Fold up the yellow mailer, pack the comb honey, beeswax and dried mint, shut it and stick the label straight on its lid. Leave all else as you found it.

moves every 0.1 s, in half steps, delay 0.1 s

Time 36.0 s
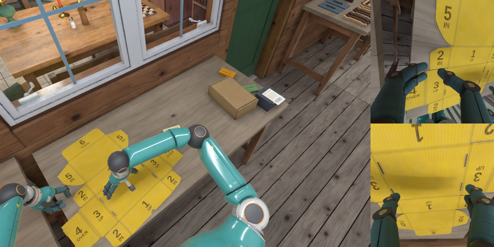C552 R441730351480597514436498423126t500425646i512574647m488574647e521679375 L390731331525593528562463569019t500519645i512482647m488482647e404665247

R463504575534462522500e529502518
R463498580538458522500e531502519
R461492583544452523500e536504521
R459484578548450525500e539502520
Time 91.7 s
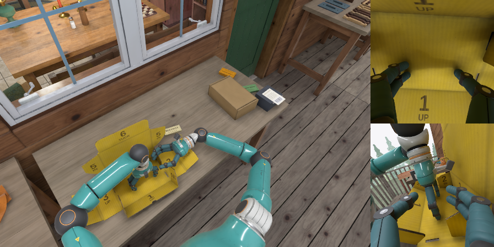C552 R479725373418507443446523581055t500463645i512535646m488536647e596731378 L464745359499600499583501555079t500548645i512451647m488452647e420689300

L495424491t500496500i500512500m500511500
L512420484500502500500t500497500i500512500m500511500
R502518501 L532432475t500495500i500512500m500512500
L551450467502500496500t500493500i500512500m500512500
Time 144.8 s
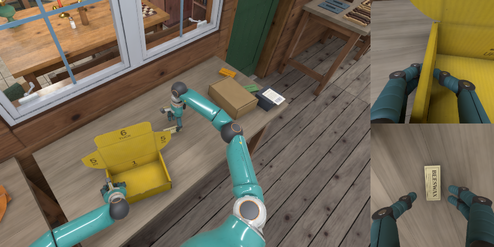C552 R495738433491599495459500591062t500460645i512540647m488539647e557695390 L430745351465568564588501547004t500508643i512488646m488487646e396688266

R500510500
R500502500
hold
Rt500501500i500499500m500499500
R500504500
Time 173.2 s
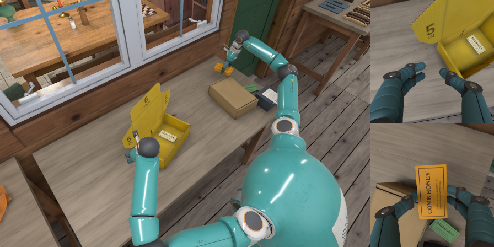C552 R565721527479597513550500586052t500465646i512535647m488535646e635682475 L461705369475588541591507541027t500523646i512478647m488478647e485675273

R433496411 L490470493495532502500e504488502
R433498411 L490470493495532502500
R435498412e469500505 L490468493496532503500
R433496411 L492476494496526503500
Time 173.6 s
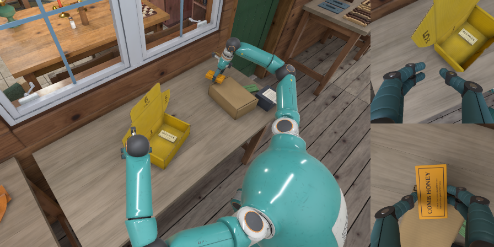C552 R551720508479597512550500586052t500465646i512535647m488535646e631683476 L459698367483588543598510518027t500523646i512478647m488478647e485673274

R433496411 L495482496497518501500
R435498412500500500500 L496492498500510500500
R435496412 L498496499
R435496412
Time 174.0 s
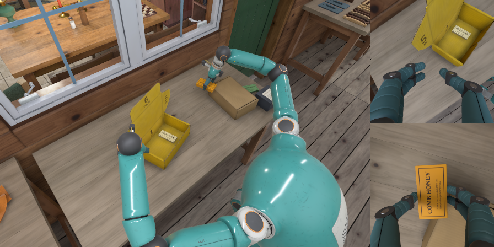C552 R536719488479597513550500586052t500465646i512535647m488535646e619685478 L458695367488589544599511506027t500523646i512478647m488478647e485673275

R433498411e425504496
R433498411e425500491
R435496412
R439498409 L500500500
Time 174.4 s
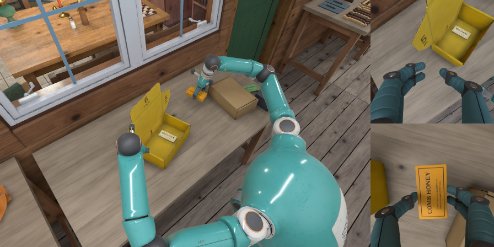C552 R522719469479597512550500586052t500465646i512535647m488535646e602686476 L458695366488589544599511506027t500523646i512478647m488478647e485673275

R441502408
R441502408
R442502407
R442500407
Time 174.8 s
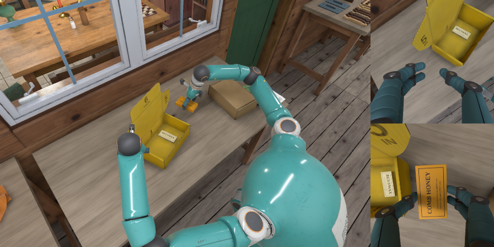C552 R509719449479597512550500586052t500465646i512535647m488535646e584686470 L458695366488589544599511506027t500523646i512478647m488478647e485673275

R442502407
R441502408501500503500
R440502406
R442500407e426486432
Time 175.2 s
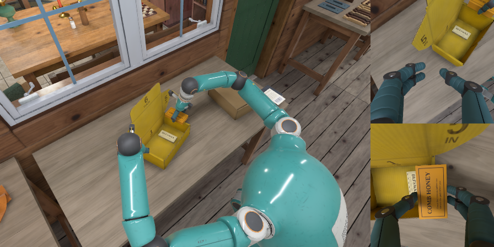C552 R496720429479597512550500586052t500465646i512535647m488535646e566686459 L458695366488589544599511506027t500523646i512478647m488478647e485673275

R444502407
R443508409
R450520419
R464542441
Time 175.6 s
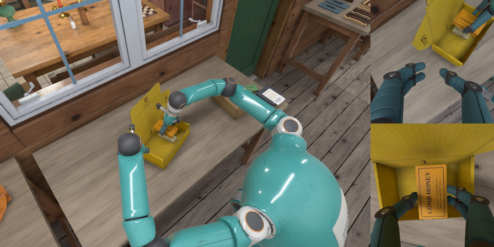C552 R483722409479597512550500586052t500465646i512535647m488535646e553685443 L458695366488589544599511506027t500523646i512478647m488478647e485672275

R479564466
R492578485
R498576495
R500562500
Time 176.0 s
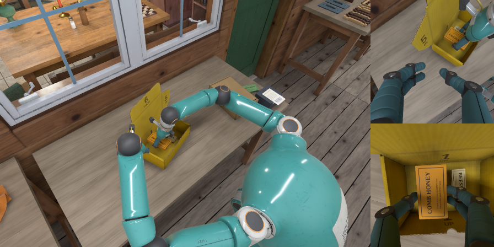C552 R479736403479597512551500586052t500465646i512535647m488534646e550693441 L458695366488589544599511506027t500523646i512478647m488478647e485672275

R499542502
R502522501
hold
hold
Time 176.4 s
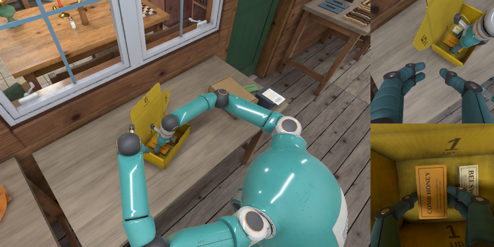C552 R479744403478597512550500586052t500465646i512535647m488534646e550696442 L458695366488589545599511506027t500523646i512478647m488478647e485672274

R500498500
hold
R500504500
R500508500
R500512500
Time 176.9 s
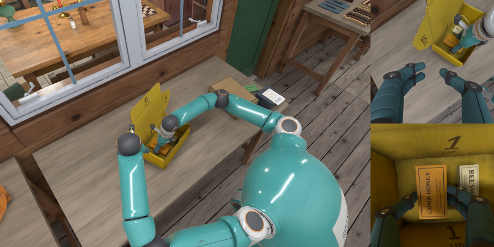C552 R479745403478597512550500586052t500465646i512535647m488534646e550697442 L458695366488589545599511506027t500523646i512478647m488478647e485672274

R500510500
R500510500
R500510500
R500500500
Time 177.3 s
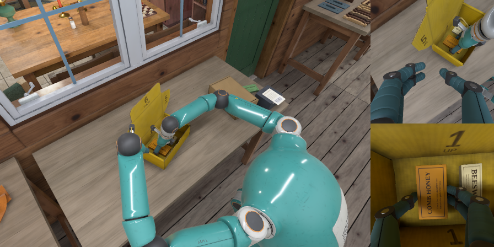C552 R479746403478597512550500586052t500465646i512534647m488534646e550697442 L458695366488589545599511506027t500523646i512478647m488478647e485672274

hold
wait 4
Rt500507499i500495500m500495500
Rt500502500i500499500m500499500
Rt500499500i500501500m500501500
